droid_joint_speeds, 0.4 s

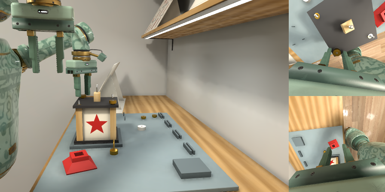R joints 138 65 -88 117 -119 149 82, 363 -301 291, 0 0 -100, -99 -11 0, 35. L joints 127 24 -98 114 -97 100 -164, 393 56 175, 0 0 -100, -64 -76 0, 35. Torso joints 275. Base. Camera 487 -805 322, 16 97 -18, 99 -16 2

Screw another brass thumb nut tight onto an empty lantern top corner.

[0.00, 0.00, 0.00, 0.00, 0.00, 0.00, 0.00, 0.68, 0.16, 0.07, -0.01, -0.27, 0.07, 0.22, 0.21, 0.68, 0.000, 0.000, 0.000, 0.000]
